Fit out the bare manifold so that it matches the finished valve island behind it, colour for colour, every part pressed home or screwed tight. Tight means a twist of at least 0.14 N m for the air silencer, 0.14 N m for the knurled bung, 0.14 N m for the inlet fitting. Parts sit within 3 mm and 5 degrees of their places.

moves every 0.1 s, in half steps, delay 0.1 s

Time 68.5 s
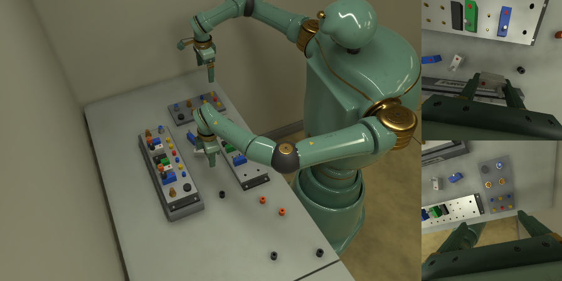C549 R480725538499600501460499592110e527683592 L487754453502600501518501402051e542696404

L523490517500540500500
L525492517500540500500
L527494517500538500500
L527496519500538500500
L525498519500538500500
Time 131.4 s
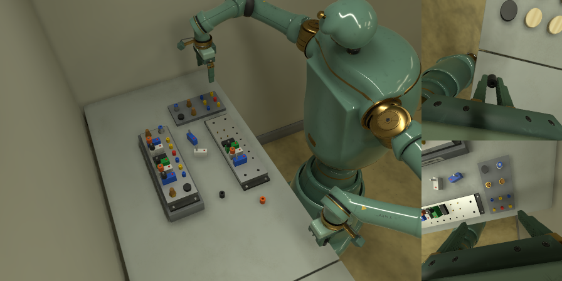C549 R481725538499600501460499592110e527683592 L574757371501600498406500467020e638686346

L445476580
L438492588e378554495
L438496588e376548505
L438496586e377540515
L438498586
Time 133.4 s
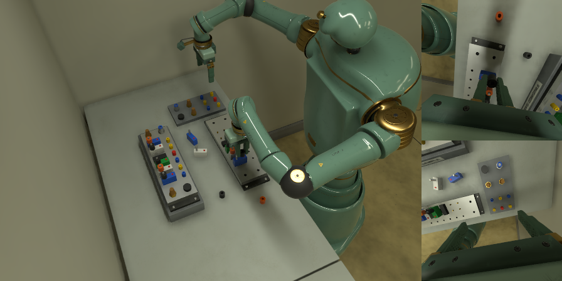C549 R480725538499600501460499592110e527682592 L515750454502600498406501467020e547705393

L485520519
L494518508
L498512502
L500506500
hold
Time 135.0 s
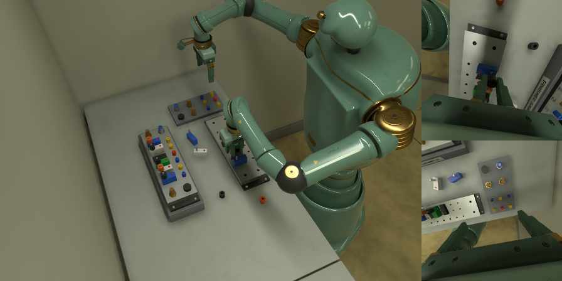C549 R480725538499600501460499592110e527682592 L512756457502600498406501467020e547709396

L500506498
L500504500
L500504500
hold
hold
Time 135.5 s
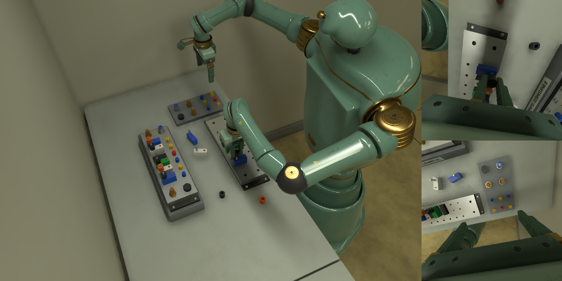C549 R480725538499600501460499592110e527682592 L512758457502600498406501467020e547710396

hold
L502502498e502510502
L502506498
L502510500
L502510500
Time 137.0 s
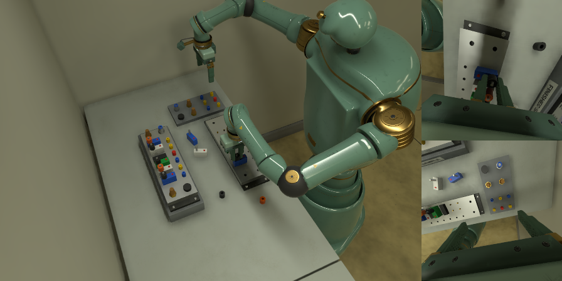C549 R480725538499600501460499592110e527683592 L512763457501600499406501467020e549715397

L502508498
hold
L502510500
hold
L502508500
L502506500
L502504498
L502500498
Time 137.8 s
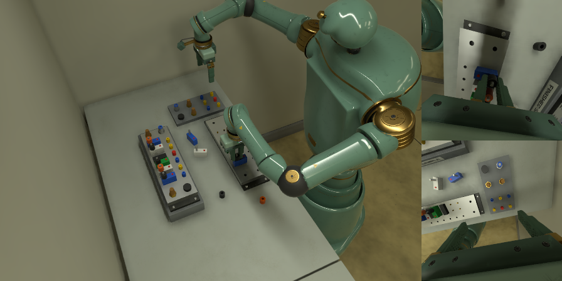C549 R480725538499600501460499592110e527683592 L512763457501600498406501467020e548715397

hold
hold
L502500500500500500516
hold
hold
hold
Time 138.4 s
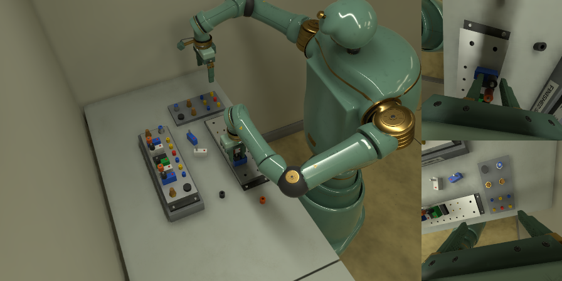C549 R480725538499600501460499592110e527683592 L512764457501600498406501467036e549715397

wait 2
L500494498
L502486498
L502472500
L502462498
L502450492
L507444480
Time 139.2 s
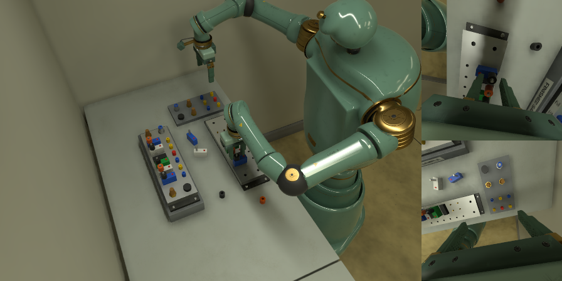C549 R480725538499600501460499592110e527683592 L513757457501600498406501467036e547709395

L516448457
L525458435e521474439
L531472417e535486427
L534482411e545492422
L538488407e551494422
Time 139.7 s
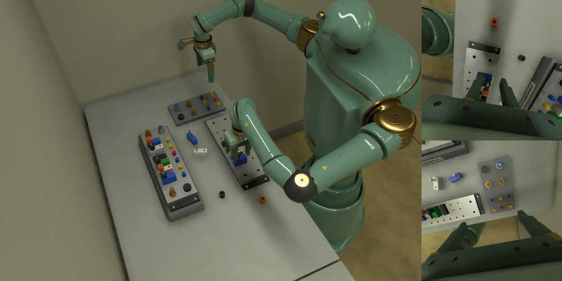C549 R480725538499600501460499592110e527682592 L518746442501600499406500467036e554702379

L538492407e557496424
L536492405e563494429
L534490405e567492435
L538490405e571494439
L538490405e574494443
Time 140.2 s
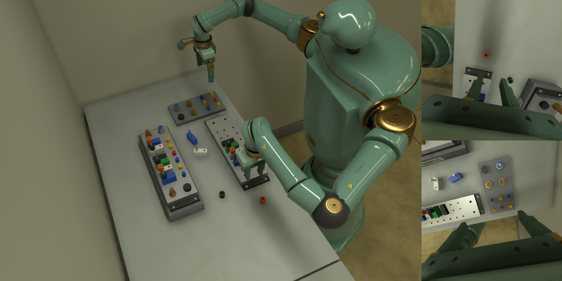C549 R480725538499600501460499592110e527683592 L527744418501600499406500467036e571701360

L536490405e576492449
L536488407e576488455
L538488407e580490459
L538490405
L536490407
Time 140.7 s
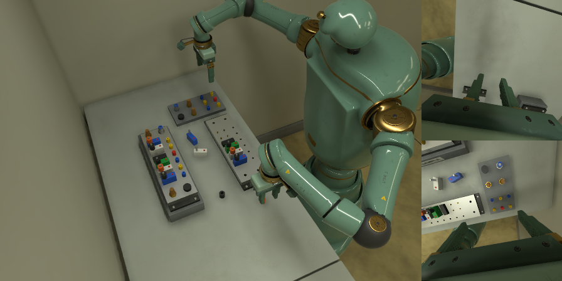C549 R480725538499600501460499592110e527683592 L535741396501600499406500467036e588700350

L534490411
L529490421
L525492433
L520494445
L518494455
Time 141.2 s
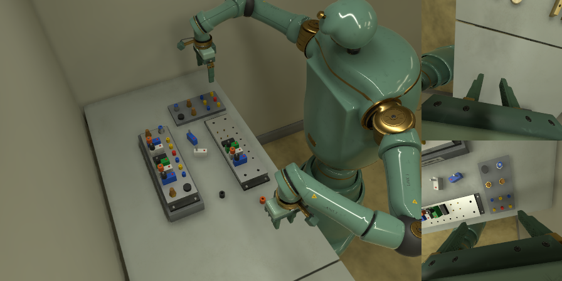C549 R480725538499600501460499592110e527683592 L544739373501600499406501467036e608696344

L513494465498500500500
L509494474
L505496486
hold
hold
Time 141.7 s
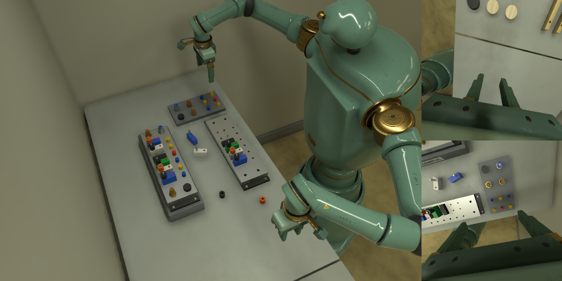C549 R480725538499600501460499592110e527683592 L546737366501600498406501467036e612695344

hold
R500502492500502500460
R499504482500504500460
R497510470500506500460
R494514460500508500471
R492518448500510500500
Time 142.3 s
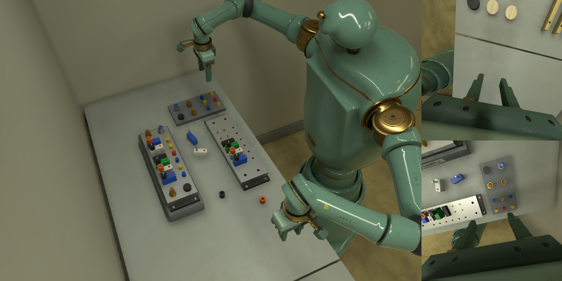C549 R480727533499600501463499593042e524683589 L546737366501600498406501467036e612695344

R495522436500512502500
R493528422500514502500
R492532414498516500500
R490534407498518500500
R490536402500520502500
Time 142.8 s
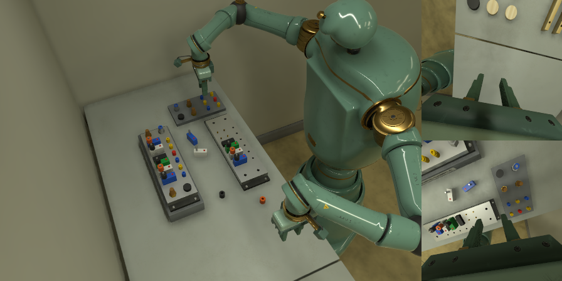C549 R478734514500600501475499597040e513684574 L546738366501600498406501467036e612695344

R492538400500520502500
R492540400498518500500
R490542402498518500500
R488544405498518502500
R490550413498518502500
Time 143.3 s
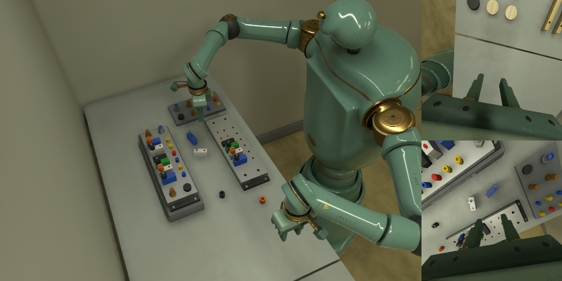C549 R475745488500600502492498600040e505688551 L546737366501600498406501467036e612695344

R491558428498518502500
R496566456500514502500
R499568482500508502500
R498558498
R498546502
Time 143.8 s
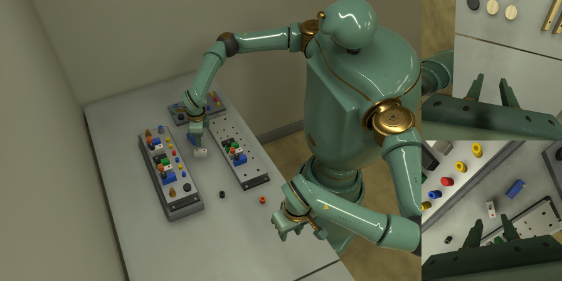C549 R474759475500600502504498600040e504695540 L546738366501600498406501467036e612695344

R500532500
R500522500
R500510500
hold
hold
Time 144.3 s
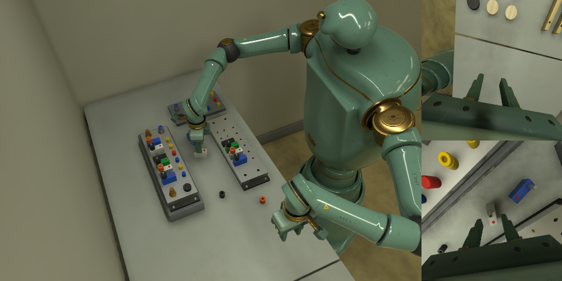C549 R473767475499600501504499600040e505700539 L546738366501600498406501467036e612695344

hold
R500500502
R502502502
R502506500
R502510500
R500516502
R500518502
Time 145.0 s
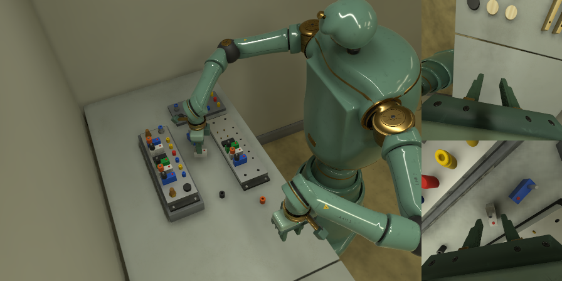C549 R473769476499600502504498600040e505702539 L546738366501600498406501467036e612695344

R502520502
R500518500
R500518500
R500516500
R502514500
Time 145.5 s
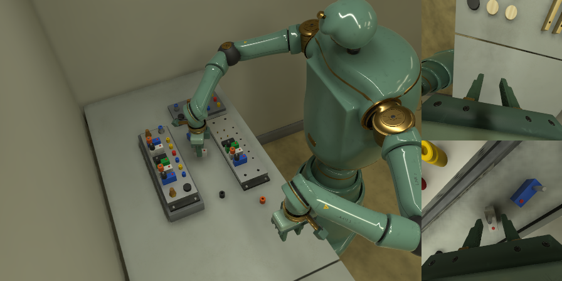C549 R473774476499600502504499600040e506705539 L546738366501600498406501467036e612695344

R502510500
hold
hold
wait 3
R500498502
hold
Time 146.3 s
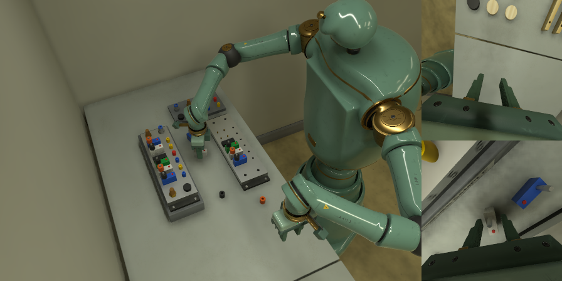C549 R473776476499600501504499600040e506705539 L546738366501600498406501467036e612695344

hold
hold
R502500502500500500460
hold
hold
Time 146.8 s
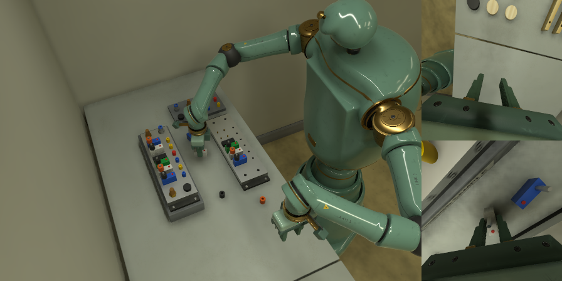C549 R473776476499600501504499600019e506705539 L546738366501600498406501467036e612695344

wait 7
R500494500
R500488498
R500476498
R500466500
R500454502
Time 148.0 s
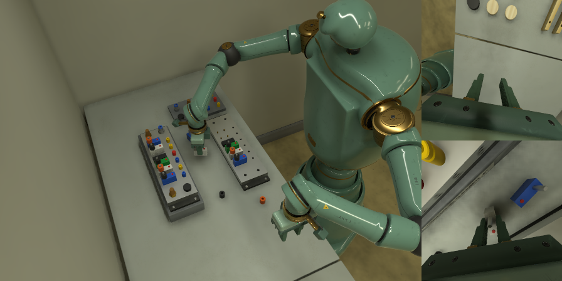C549 R473772476499600501504499600019e506703539 L546738366501600498406501467036e612695344

R504446504500498500500
R517444513500488500500
R535448523500476500500
R557464534500468498500
R568480543500466498500
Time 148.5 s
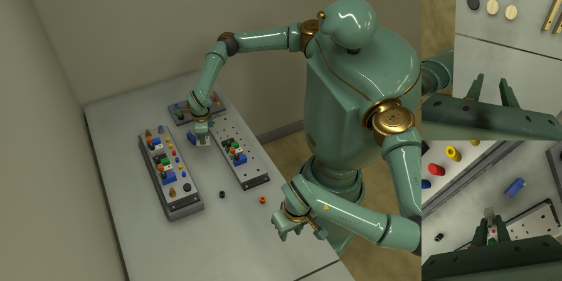C549 R478760479498600501492499600019e505697545 L546738366501600498406501467036e612695344

R572494547500466498500
R568500547502470498500
R558508538502474498500
R547514530502478498500
R531522519500484498500
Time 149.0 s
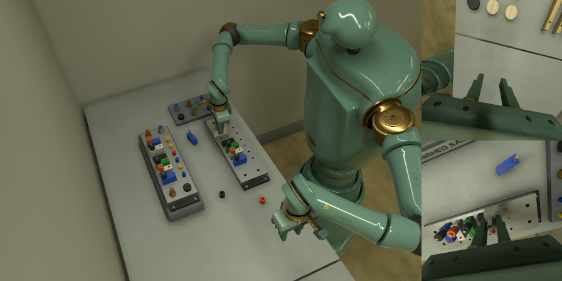C549 R495760490499600501464499593019e508697561 L546738366501600498406501467036e612695344

R516526511500490500500
R506524504500496500500
R502516502
R500506502
hold
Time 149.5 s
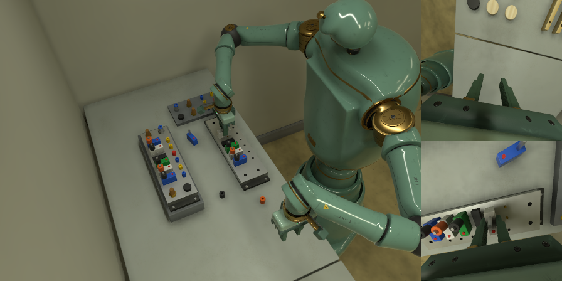C549 R497765492499600501460499592019e509700563 L546738366501600498406501467036e612695344

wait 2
R502500500
R502502500
R504504502
R504504502
R502504502
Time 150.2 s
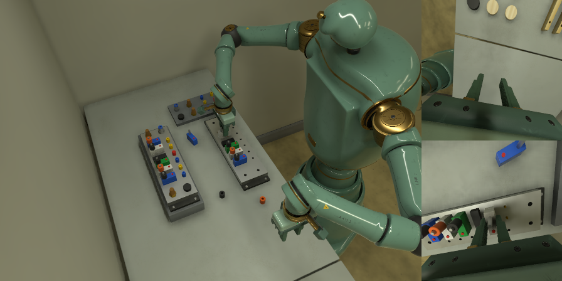C549 R498766492499600501460499592019e509700563 L546738366501600498406501467036e612695344

hold
R500502500
R500502500
R502504500
R502504500
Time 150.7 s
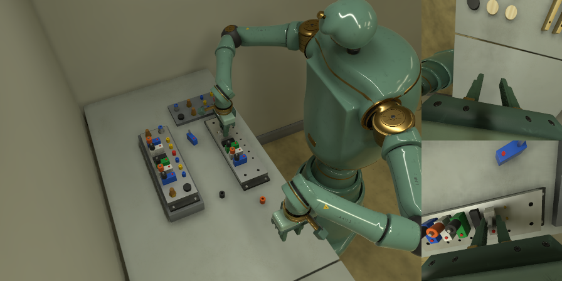C549 R498767492499600501460499592019e510701563 L546738366501600498406501467036e612695344

R504504500
R504504500
R502506500
hold
hold
hold
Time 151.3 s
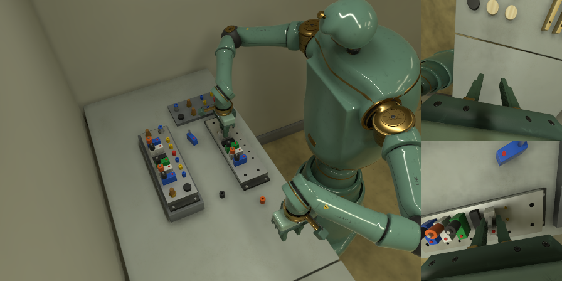C549 R498767492499600501460499592019e510701563 L546738366501600498406501467036e612695344

R502506500
R502508500
hold
R504508502
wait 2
R504510502
R504512502
R504514502
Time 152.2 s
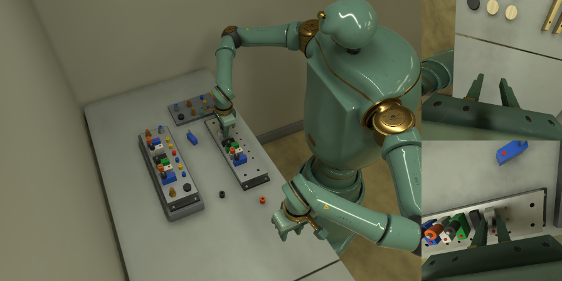C549 R498768492498600500460499592019e510701563 L547738366501600498406501467036e612695344

R504516502
R504516502
R504514502
hold
R502516502
hold
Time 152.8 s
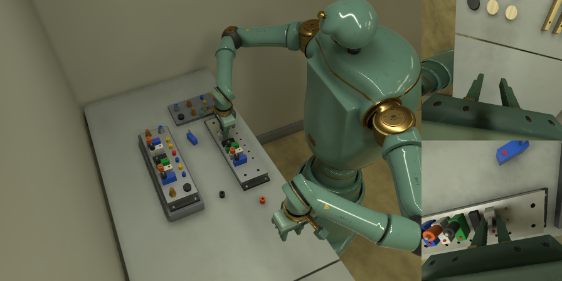C549 R498769492498600501460499592019e510702562 L547737366501600498406501467036e612695344

hold
R504512502
R502508502
R502504502
R502502502
R502500502
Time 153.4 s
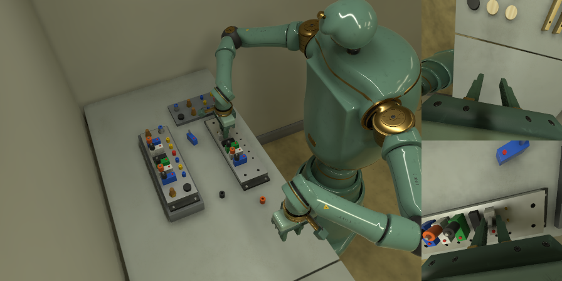C549 R498769492499600501460499592019e510702562 L546738366501600498406501467036e612695344

hold
R504498502
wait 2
R504500502500500500514
R504500502500500500511
hold
R500498500
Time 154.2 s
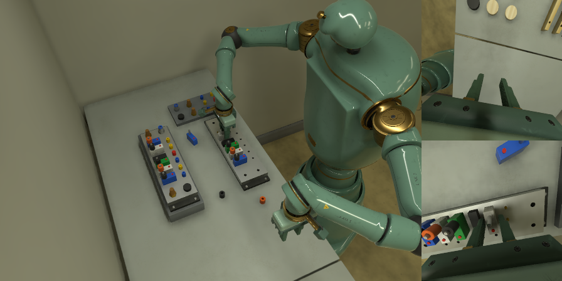C549 R498769492499600501460499592030e510702563 L546737366501600498406501467036e612695344

hold
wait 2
R500494500500500500540
R500486500
R500472500
R500462500
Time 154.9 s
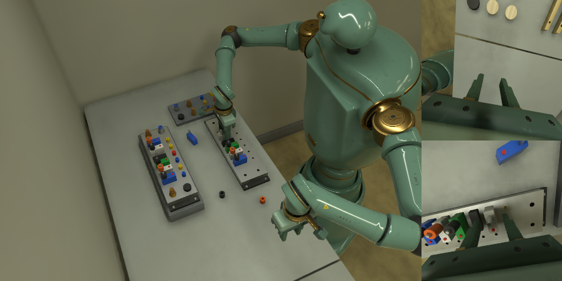C549 R498767492499600501460499592070e509700563 L546738366501600498406501467036e612695344

R494450502500498500500
R486444503500494500500
R460452504500490500500
R430466505500486500500
R410484506500484500500
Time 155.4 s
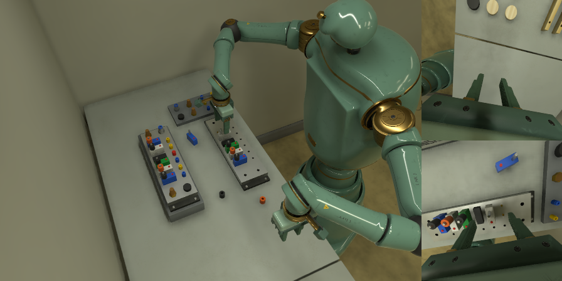C549 R492755493499600500456499590070e509694563 L547737366501600498406501467036e612695344

R404498506500484500500
R404512508502484500500
R411520510502484502500
R432534509500486502500
R456546506500490502500
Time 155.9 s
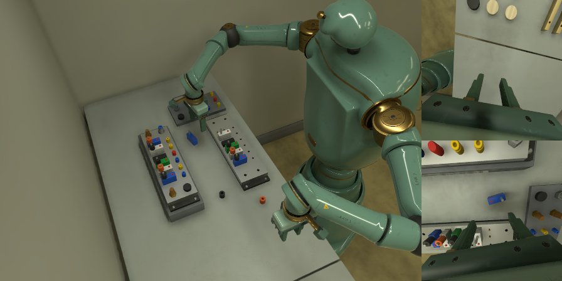C549 R468756494499600501443499582070e507697555 L546738366501600498406501467036e612695344

R480550503500494502500
R494544502
R500532500
R500520500
R502510500
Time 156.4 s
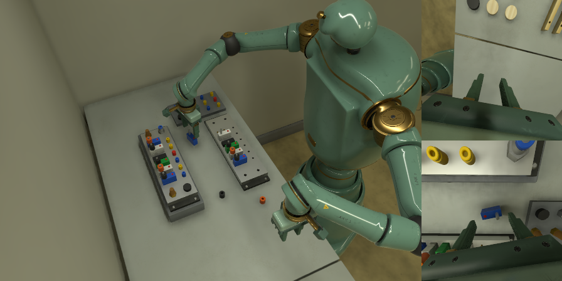C549 R464767495499600501440499580070e507703553 L546737366501600498406501467036e612695344

hold
hold
hold
R500504500
R500510498
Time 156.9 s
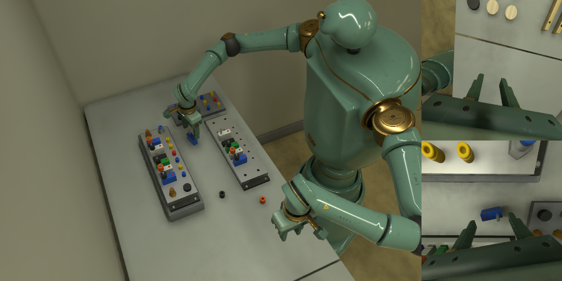C549 R464768495499600501440499580070e507703553 L546738366501600498406501467036e612695344

R500516498
R502518500
R502520502
R500522500
R500520500
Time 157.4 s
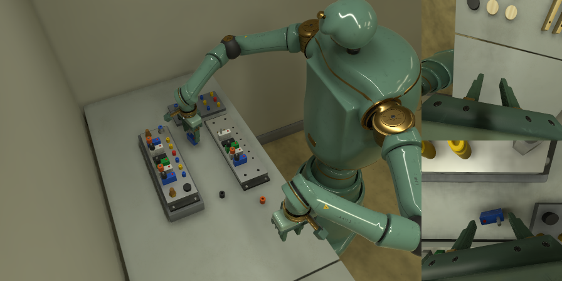C549 R464773495499600501440499580070e508706552 L546737366501600498406501467036e612695344

R500518500
R500516500
R500514500
R500508500
hold
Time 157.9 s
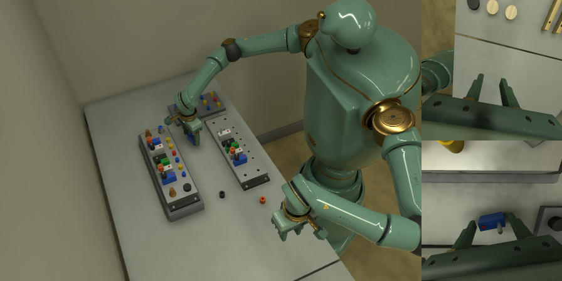C549 R464777495499600501440499580070e508708551 L546738366501600498406501467036e612695344

hold
R502498500500502500460
R502498500500502500460
R502500500500500500460
R500500500500500500490
R500500500500500500490
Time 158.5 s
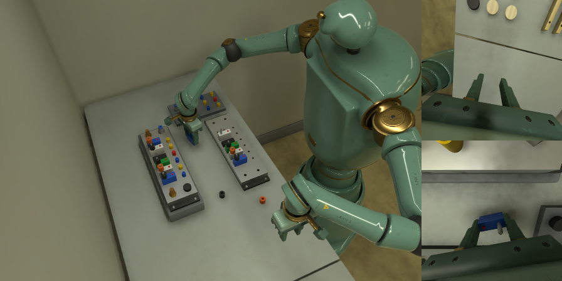C549 R464777494499600501441499580051e508708551 L546737366501600498406501467036e612695344

R500500502500500500490
hold
hold
R502500500
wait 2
R502494500
R502486500
R500474500
R500464500
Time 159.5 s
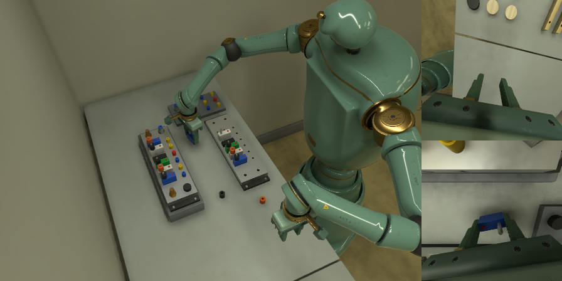C549 R464775495499600501441499580051e508708551 L546738366501600498406501467036e612695344

R500454502500498500500
R502450504500492500500
R506454504500480500500
R514464503500470500500
R520472503500464500500
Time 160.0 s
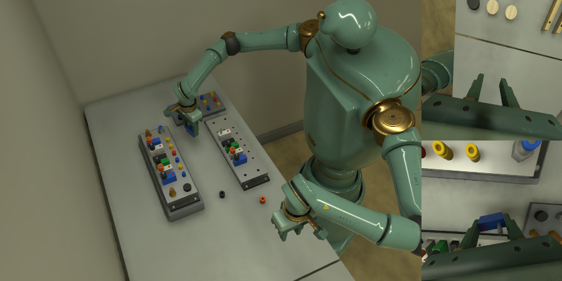C549 R465764495498600500431499572051e507702555 L546738366501600498406501467036e612695344

R526480505500462500500
R532484505500462498500
R534488507500462498500
R536492507500462500500
R538496508500460500500
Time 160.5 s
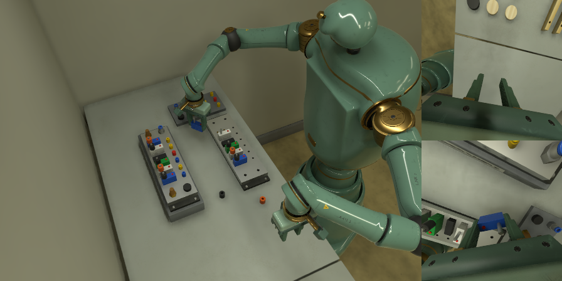C549 R473760496498600499410499544051e509701560 L546738366501600498406501467036e612695344

R538496508502462500500
R536496505502462498500
R536498505500462498500
R536500505500462500500
R536500505500462500500
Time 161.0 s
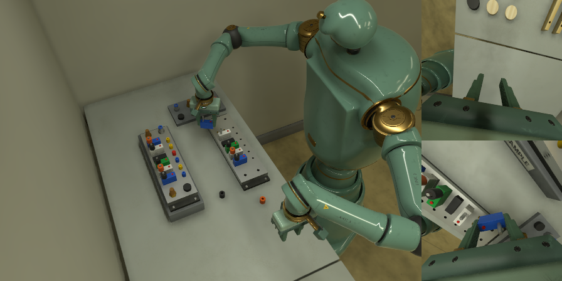C549 R482759497499600499401499513051e510702564 L546738366501600498406501467036e612695344

R534500505500462500500
R534502505500462500500
R534506505500462500500
R534510505500462498500
R532512505500464498500
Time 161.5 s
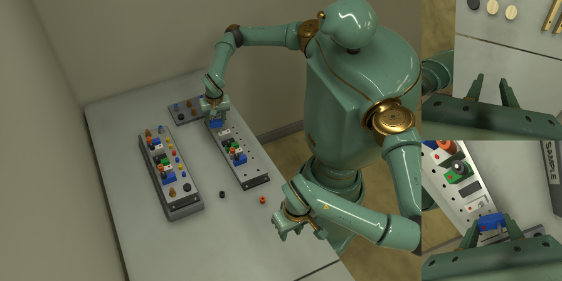C549 R492761499499600499403498475051e513704569 L546738366501600498406501467036e612695344

R524518505500472500500
R514524505500480500500
R506520502500490500500
R502514500
hold
